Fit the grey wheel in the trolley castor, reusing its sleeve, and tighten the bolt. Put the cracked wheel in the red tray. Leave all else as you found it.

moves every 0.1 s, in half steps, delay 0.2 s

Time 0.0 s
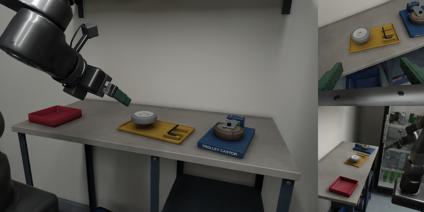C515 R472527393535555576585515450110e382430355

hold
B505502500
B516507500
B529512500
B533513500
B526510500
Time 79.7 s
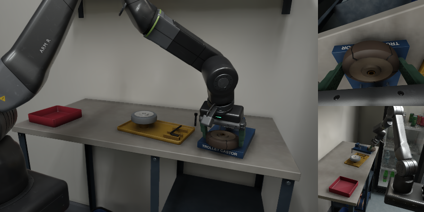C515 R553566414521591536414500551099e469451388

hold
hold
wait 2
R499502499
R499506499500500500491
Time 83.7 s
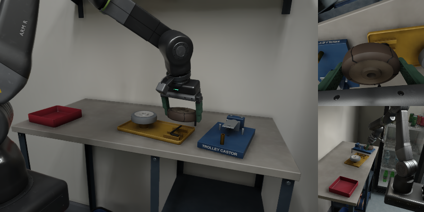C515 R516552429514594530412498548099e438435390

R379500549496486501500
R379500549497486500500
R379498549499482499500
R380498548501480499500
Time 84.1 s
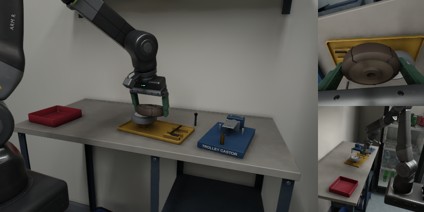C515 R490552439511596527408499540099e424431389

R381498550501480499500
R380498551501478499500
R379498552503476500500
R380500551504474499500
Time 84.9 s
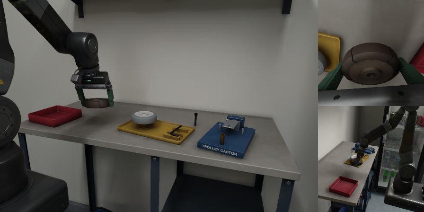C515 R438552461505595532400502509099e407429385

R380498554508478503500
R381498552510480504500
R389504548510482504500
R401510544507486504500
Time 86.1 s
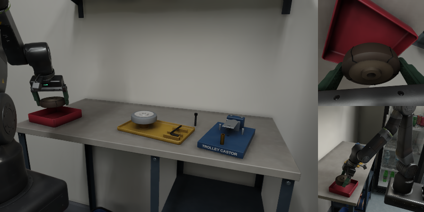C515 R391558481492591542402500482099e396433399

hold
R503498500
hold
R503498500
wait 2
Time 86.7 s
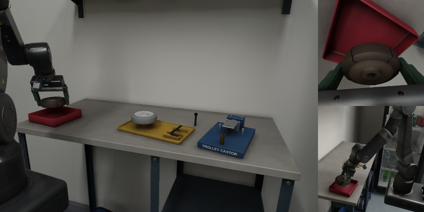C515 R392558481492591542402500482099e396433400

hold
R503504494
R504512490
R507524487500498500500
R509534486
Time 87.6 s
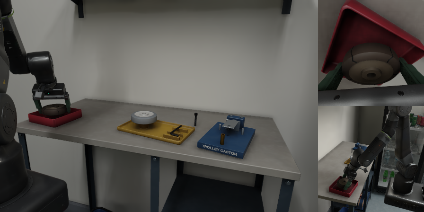C515 R393569479492591541402500481099e394435408

R501512499
R501506499500500500510
R501502499500500500508
hold
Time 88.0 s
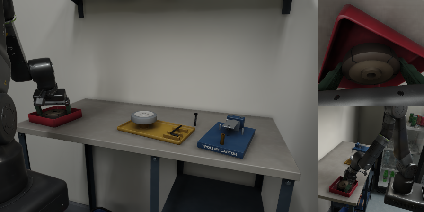C515 R393572479492591541402500481099e393437412

hold
hold
hold
hold
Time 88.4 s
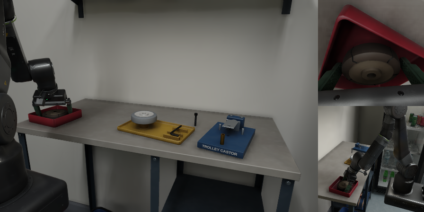C515 R394572479492591541402500481107e393437412

hold
R500494497
R500488497
R501478499
R501468499
R501460499
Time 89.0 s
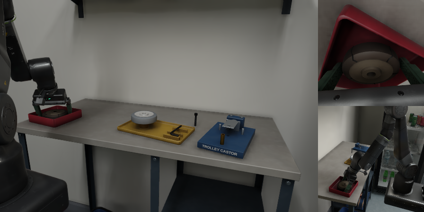C515 R394571479492591541402500481107e394436409

R503452497
R514452495500504500500
R530456491500508500503
R550464488500512500500
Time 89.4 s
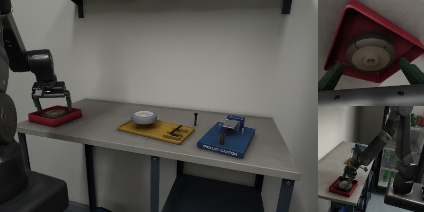C515 R394562478492591541402500481107e397432399

R570470483497518500500
R591478477497526500500
R607484473499530499500
R615488470499532499500
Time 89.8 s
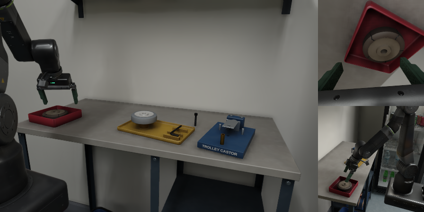C515 R406554476496591541400500492110e402430391

R620488469499534499500
R621488470499536499500
R621488470499536499500
R620488469501536499500
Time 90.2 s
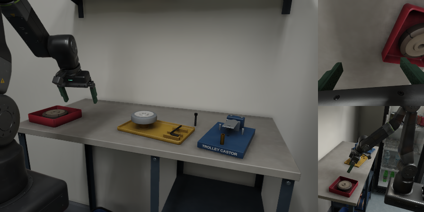C515 R431551469506591540401500516110e406429387

R620488469501536499500
R621488468500536497500
R620490469500534497500
R611494472500532497500
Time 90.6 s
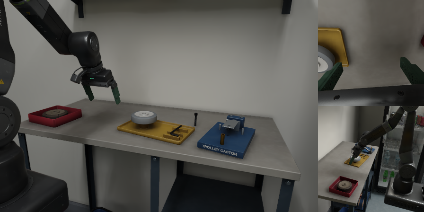C515 R456549463516591537409499542110e411430387

R601500476501528499500
R583512479501522499500
R563522485500518497500
R538528491500512497500
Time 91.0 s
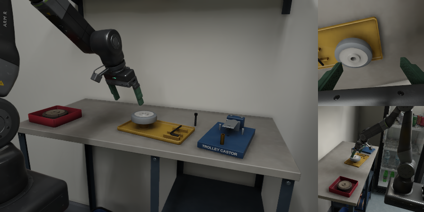C515 R479548457524591534420499560110e418431391

R520530495
R509524497
R503516500
hold
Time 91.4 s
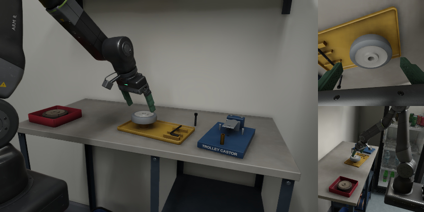C515 R487554455527591532425500566110e423433396

hold
hold
hold
hold
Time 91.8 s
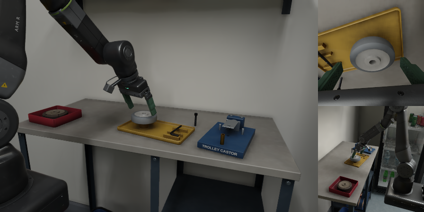C515 R487556456528591532425500566110e424433397

R497500500
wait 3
R499504501
R500512503
R503522506
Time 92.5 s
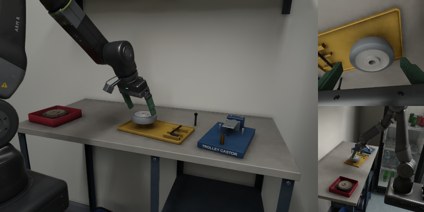C515 R487556456528591532425500566110e424434398

R505530509
R508532512
R507530510
R505522509
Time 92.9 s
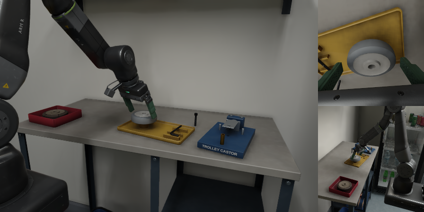C515 R488561457528591532425500566110e428436403

R504514504
R501506501
hold
hold
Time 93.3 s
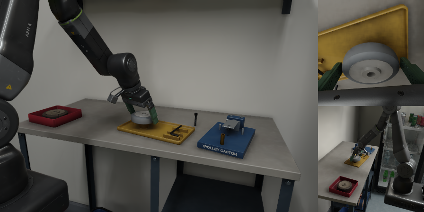C515 R489566459528591532425500566110e430438407

R499498499500500500486
hold
hold
hold
hold
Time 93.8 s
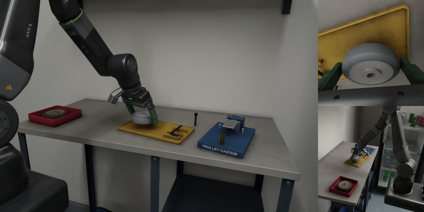C515 R489566459528591532425500566099e430438407

R499498499500500500497
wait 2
R499494499
R499486499
R499476499
R500468497
R507462493
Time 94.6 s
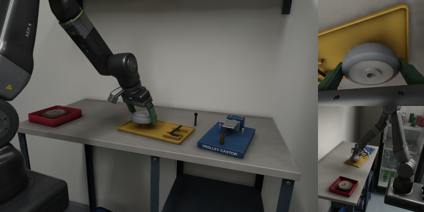C515 R489564459528591532425500566099e429437405

R519460485497500500500
R540466470
R565474455494500500500
R585480441493500501500
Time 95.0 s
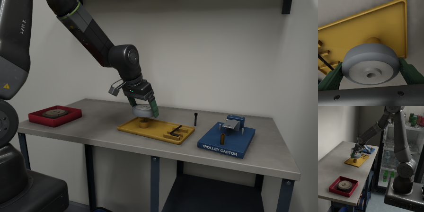C515 R492557457527591531424501565099e428435399

R596486433494498503500
R604488429496496501500
R606486429497496503500
R604486429499494501500
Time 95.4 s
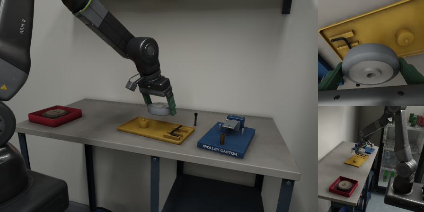C515 R511554444525593528424502564099e437436396

R602486430501490499500
R601488432504488499500
R599488436506486497500
R588490444506486497500
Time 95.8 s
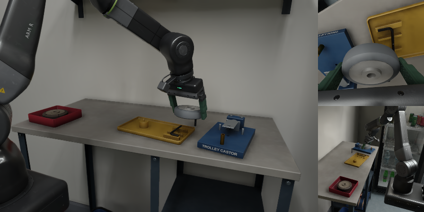C515 R534551429523593529420501560099e451441392

R569492454504488496500
R545496469504492496500
R524498482503496497500
R509498492
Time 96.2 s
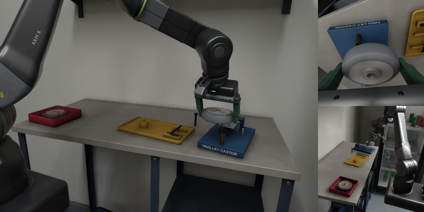C515 R552550418521591535414500552099e462446387

hold
hold
hold
hold
